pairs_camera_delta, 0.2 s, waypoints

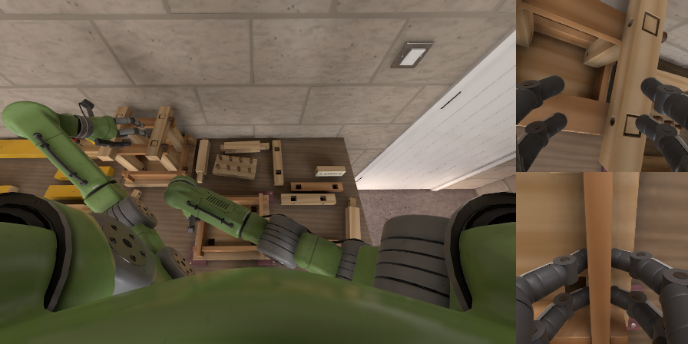R -218 173 757, 0 46 89, -100 2 -2, 9, tips 19 -14 145, 18 11 145, -18 11 145, -18 -15 145. L -438 -132 663, 25 -7 97, 90 -34 -26, 63, tips 18 40 146, 18 -39 146, -18 -40 146, -18 39 146. Base. Head 0 63. Camera 822, 0 -45 -89

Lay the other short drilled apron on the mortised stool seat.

R: position x=+0 y=+3 z=+5 rotation rx=+0.0 ry=+0.0 rz=+0.1 grip=-9 thumb thumb_x=+0 thumb_y=+27 thumb_z=-16 index index_x=+0 index_y=-36 index_z=-24 middle middle_x=+0 middle_y=-36 middle_z=-23 ring ring_x=+0 ring_y=+35 ring_z=-20 | L: position x=+0 y=+0 z=+0 grip=+1 thumb thumb_x=+0 thumb_y=+0 thumb_z=+0 index index_x=+0 index_y=+0 index_z=+0 middle middle_x=+0 middle_y=+0 middle_z=+0 ring ring_x=+0 ring_y=+0 ring_z=+0 | base forward=+0 left=+0 turn_left=+0.0
